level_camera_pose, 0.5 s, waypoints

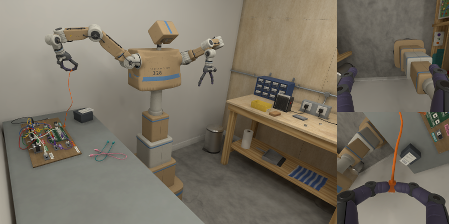R -633 344 1469, 20 87 45, -98 19 8, 6, tips 0 -13 130, 0 10 131. L 329 435 1695, 0 100 0, -80 0 -60, 126, tips 0 75 146, 0 -74 147. Base. Camera 814, 2 38 92, 100 -6 0
R342586617520587545402519508006t500500500i500500500 L582609674500600500420500440126t500500500i500500500 B500500500

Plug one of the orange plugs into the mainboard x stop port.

R357608618527590533414538467000t500515491i500475480
